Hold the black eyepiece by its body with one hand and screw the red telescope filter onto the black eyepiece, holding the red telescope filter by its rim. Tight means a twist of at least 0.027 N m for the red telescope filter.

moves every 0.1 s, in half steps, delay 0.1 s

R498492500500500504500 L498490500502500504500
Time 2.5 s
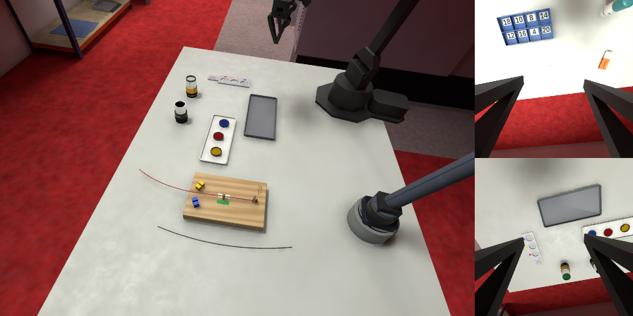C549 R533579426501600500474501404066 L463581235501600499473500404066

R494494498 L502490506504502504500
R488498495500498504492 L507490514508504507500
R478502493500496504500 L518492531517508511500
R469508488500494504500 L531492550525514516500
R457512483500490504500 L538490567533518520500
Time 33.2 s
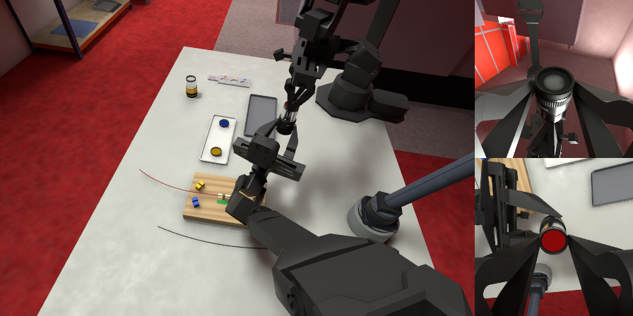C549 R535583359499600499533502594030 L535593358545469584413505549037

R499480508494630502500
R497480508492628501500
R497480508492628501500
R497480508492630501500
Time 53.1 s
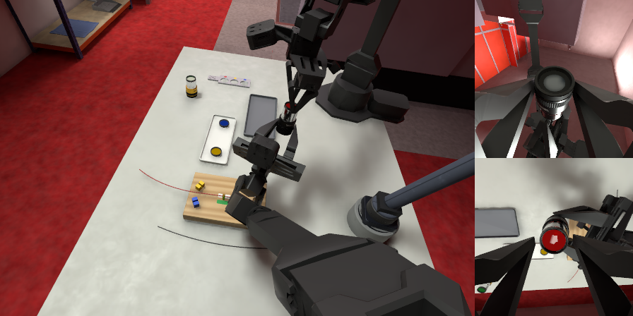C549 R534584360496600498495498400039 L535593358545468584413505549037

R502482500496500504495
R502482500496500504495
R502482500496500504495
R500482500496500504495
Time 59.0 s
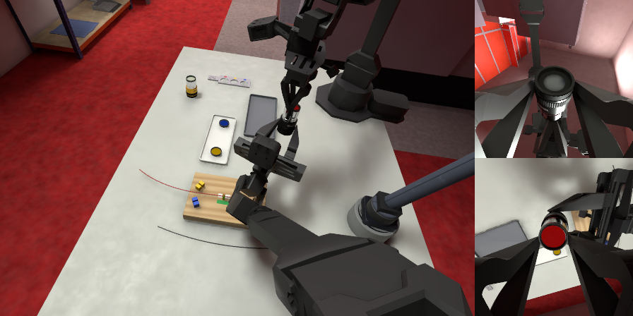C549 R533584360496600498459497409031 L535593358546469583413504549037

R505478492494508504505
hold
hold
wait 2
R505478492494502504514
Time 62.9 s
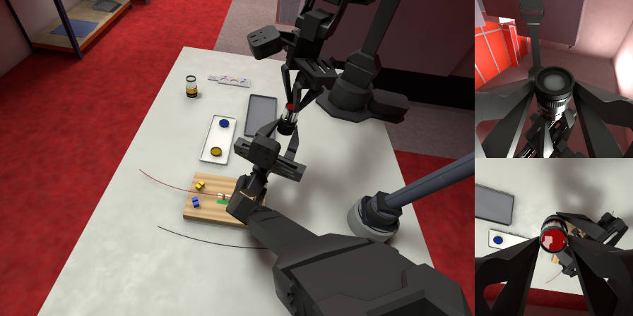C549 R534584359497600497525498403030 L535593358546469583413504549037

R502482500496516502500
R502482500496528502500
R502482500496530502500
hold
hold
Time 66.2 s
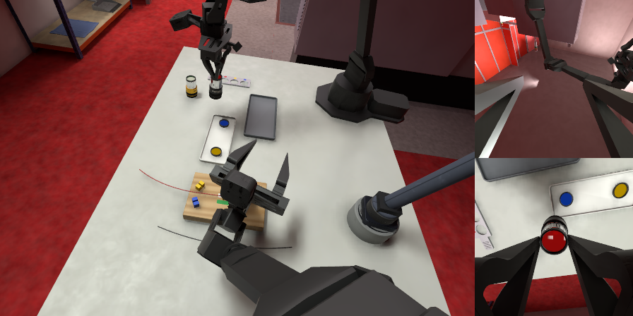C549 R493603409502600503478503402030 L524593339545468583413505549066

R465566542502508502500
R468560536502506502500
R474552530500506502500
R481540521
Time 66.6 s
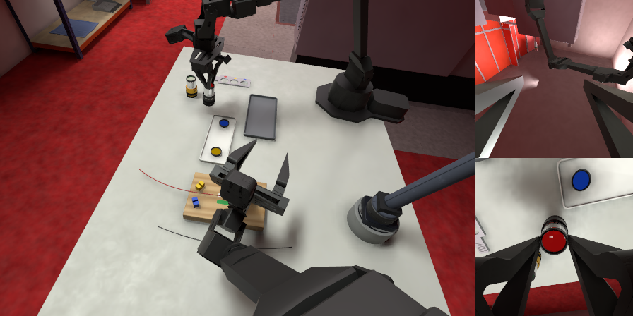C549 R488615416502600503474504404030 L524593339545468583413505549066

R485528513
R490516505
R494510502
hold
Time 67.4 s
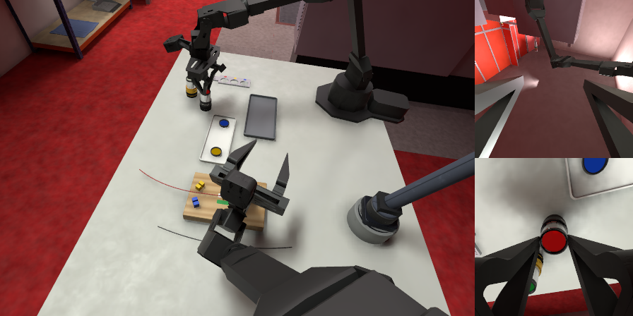C549 R485622419502600503472504404030 L524593339545468583413505549066

hold
hold
R498492502
R494478502500500504500
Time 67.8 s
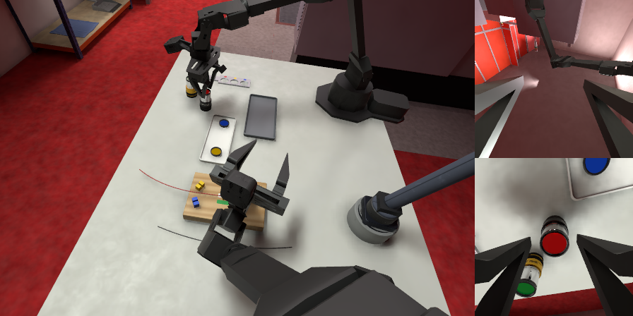C549 R485623419502600503472504404050 L524593339545468583413505549066

R494460502500500506516
R502440500
R512416501
R524392504
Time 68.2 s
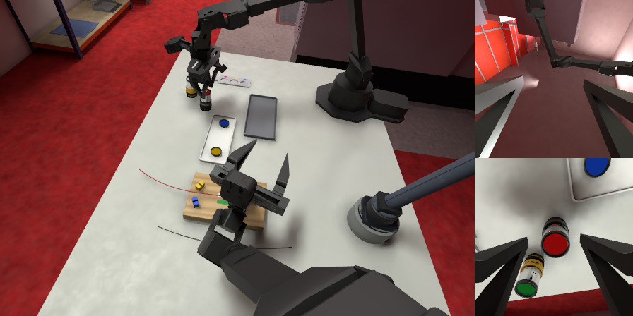C549 R486622419504600504472504404062 L524593339545468583413505549066

R538378506
R552384509
R559396510
R552414507
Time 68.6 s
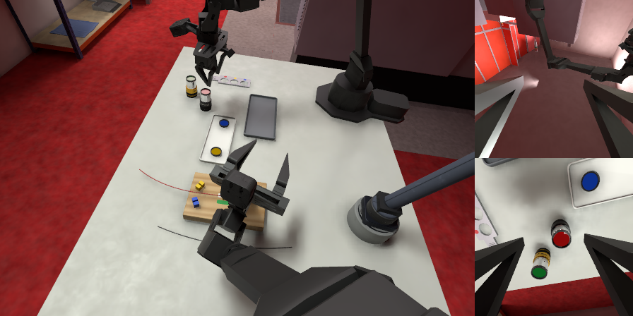C549 R491609420502600503472504404066 L524593339545468583413505549066

R540432505
R526450502
hold
hold
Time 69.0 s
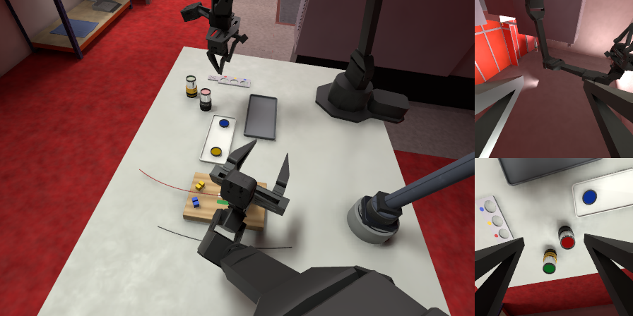C549 R498601421502600503472504404066 L524593339545468583413505549066

hold
hold
hold
hold
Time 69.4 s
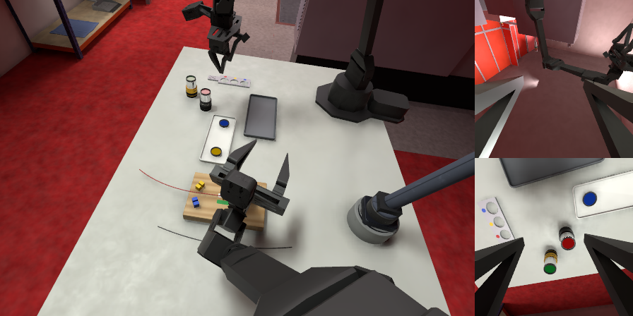C549 R499601421502600503472504404066 L524592339545468583413505549066

hold
hold
hold
hold
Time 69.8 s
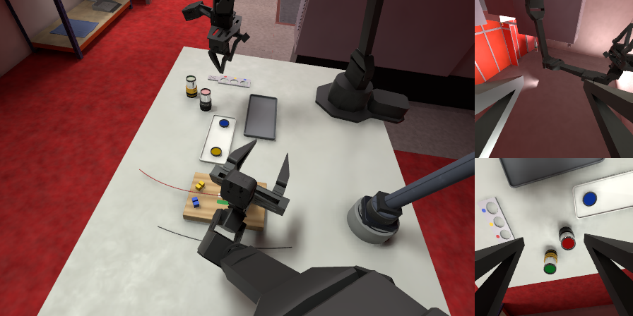C549 R499601421502600503472504404066 L524592339545468583413505549066

done
